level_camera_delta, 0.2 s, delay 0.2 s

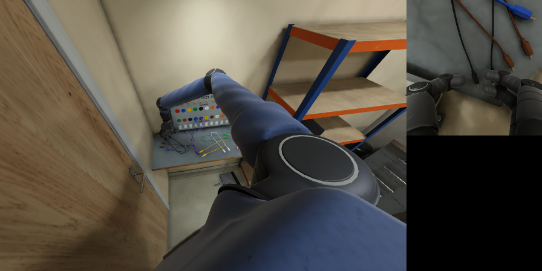R -299 876 830, -8 99 11, -84 0 -55, 30, tips 0 -27 159, 15 25 160, -15 26 160. Base. Head -44 46. Camera 913, 0 73 69, 100 0 0

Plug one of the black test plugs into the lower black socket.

R497526499500503500501t500500500i500501500m500500500
